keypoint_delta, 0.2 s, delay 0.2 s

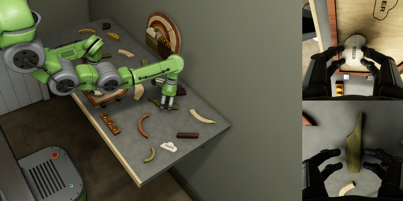R 177 962 912, 0 100 0, 16 0 99, 49, tips 18 -32 131, 18 32 131, -18 32 131, -18 -32 131. L -178 946 970, 0 100 0, 78 0 63, 38, tips 18 27 146, 18 -27 146, -18 -26 146, -18 29 147. Base. Camera 984, 8 72 69, 99 -10 0

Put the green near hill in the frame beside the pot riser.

R500511501499501497502500505t500500500i500501500m500501500r500499500 L500507500488499490511499508t500492498i500515496m500515496r500483495 B500500500
